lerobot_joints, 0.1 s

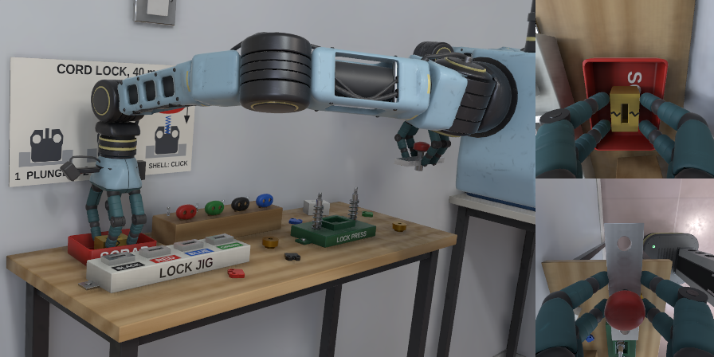R joints 110 58 -99 129 -77 89 70, 364 -177 146, 0 0 -100, -100 0 0, 29, tips 19 -23 130, 19 23 131, -19 23 131, -19 -23 131. L joints 104 69 -120 69 -79 76 -8, 486 526 35, 0 0 -100, 99 -10 0, 33, tips 18 25 131, 19 -25 131, -19 -25 131, -19 25 131. Torso joints 643. Base. Camera -417 1114 360, 68 -71 -19, -71 -70 9
{"right_j1.pos": 109.8, "right_j2.pos": 58.0, "right_j3.pos": -99.3, "right_j4.pos": 128.7, "right_j5.pos": -77.2, "right_j6.pos": 89.4, "right_j7.pos": 69.8, "right_grip.pos": 26, "right_thumb_x.pos": 18.8, "right_thumb_y.pos": -22.7, "right_thumb_z.pos": 130.1, "right_index_x.pos": 18.6, "right_index_y.pos": 22.7, "right_index_z.pos": 130.6, "right_middle_x.pos": -18.6, "right_middle_y.pos": 22.6, "right_middle_z.pos": 130.6, "right_ring_x.pos": -18.6, "right_ring_y.pos": -22.8, "right_ring_z.pos": 130.5, "left_j1.pos": 103.7, "left_j2.pos": 69.5, "left_j3.pos": -119.8, "left_j4.pos": 69.4, "left_j5.pos": -79.3, "left_j6.pos": 75.9, "left_j7.pos": -8.5, "left_grip.pos": 30, "left_thumb_x.pos": 18.4, "left_thumb_y.pos": 24.5, "left_thumb_z.pos": 130.7, "left_index_x.pos": 18.6, "left_index_y.pos": -25.0, "left_index_z.pos": 131.0, "left_middle_x.pos": -18.6, "left_middle_y.pos": -24.7, "left_middle_z.pos": 131.2, "left_ring_x.pos": -18.6, "left_ring_y.pos": 25.4, "left_ring_z.pos": 131.0, "t1.pos": 642.6, "forward.pos": 0.0, "left.pos": 0.0, "turn_left.pos": 0.0}

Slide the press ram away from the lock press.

{"right_j1.pos": 109.9, "right_j2.pos": 58.0, "right_j3.pos": -99.2, "right_j4.pos": 128.7, "right_j5.pos": -77.1, "right_j6.pos": 89.5, "right_j7.pos": 69.8, "right_grip.pos": 13, "right_thumb_x.pos": 18.8, "right_thumb_y.pos": 0.4, "right_thumb_z.pos": 121.0, "right_index_x.pos": 18.6, "right_index_y.pos": -15.0, "right_index_z.pos": 110.2, "right_middle_x.pos": -18.6, "right_middle_y.pos": -15.1, "right_middle_z.pos": 110.2, "right_ring_x.pos": -18.6, "right_ring_y.pos": 14.7, "right_ring_z.pos": 110.2, "left_j1.pos": 103.9, "left_j2.pos": 69.5, "left_j3.pos": -119.8, "left_j4.pos": 69.4, "left_j5.pos": -79.3, "left_j6.pos": 76.0, "left_j7.pos": -8.5, "left_grip.pos": 32, "left_thumb_x.pos": 18.4, "left_thumb_y.pos": 26.5, "left_thumb_z.pos": 130.7, "left_index_x.pos": 18.6, "left_index_y.pos": -26.0, "left_index_z.pos": 131.0, "left_middle_x.pos": -18.6, "left_middle_y.pos": -26.7, "left_middle_z.pos": 131.2, "left_ring_x.pos": -18.6, "left_ring_y.pos": 26.4, "left_ring_z.pos": 131.0, "t1.pos": 642.7, "forward.pos": -0.1, "left.pos": 0.0, "turn_left.pos": 0.0}
